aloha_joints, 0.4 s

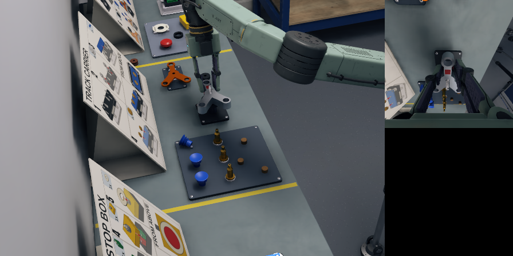R joints -13 114 93 83 71 105 21, 708 -223 70, 0 26 -97, -100 0 0, 29. Torso joints 585. Camera 929 915 923, -11 -75 -66, -97 21 -8
[-0.226, 1.989, 1.614, 1.454, 1.241, 1.827, 0.362, 0.24, 0.585]

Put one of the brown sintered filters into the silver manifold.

[-0.244, 2.025, 1.577, 1.435, 1.213, 1.860, 0.385, 0.28, 0.585]
